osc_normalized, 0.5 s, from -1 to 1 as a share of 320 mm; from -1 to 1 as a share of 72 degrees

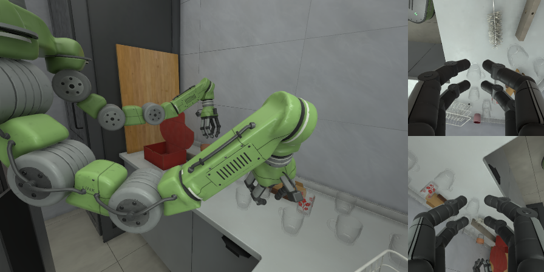R 623 -272 285, 30 40 -87, -96 13 -27, 24, tips 18 -20 147, 18 20 147, -18 20 147, -18 -20 147. L 659 241 299, 7 -28 -96, 87 48 -7, 17, tips 18 16 146, 18 -16 147, -18 -16 147, -18 16 147. Base. Camera 319 -624 554, 31 91 -27, 95 -32 4

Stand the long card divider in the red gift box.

[0.000, -0.001, 0.000, 0.000, 0.000, 0.000, 0.61, 0.000, 0.000, 0.000, 0.000, 0.000, 0.000, 0.000, 0.000, 0.000, 0.000, 0.000, 0.000, 0.001, -0.001, 0.000, 0.000, 0.000, 0.000, 0.73, 0.000, 0.000, 0.000, 0.000, 0.000, 0.000, 0.000, 0.000, 0.000, 0.000, 0.000, 0.000, 0.349, -0.088, -0.020]
